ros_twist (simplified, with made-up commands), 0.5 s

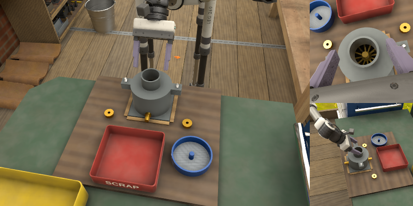R 652 -60 176, 67 -7 -74, -11 -99 0, 76. Camera 1198 7 665, -64 -7 -77, -7 100 -3

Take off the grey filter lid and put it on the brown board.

twist: {linear: {x: 0.024, y: -0.002, z: -0.068}, angular: {x: 0.00, y: 0.00, z: 0.00}}
gripper: {position: 0.076}
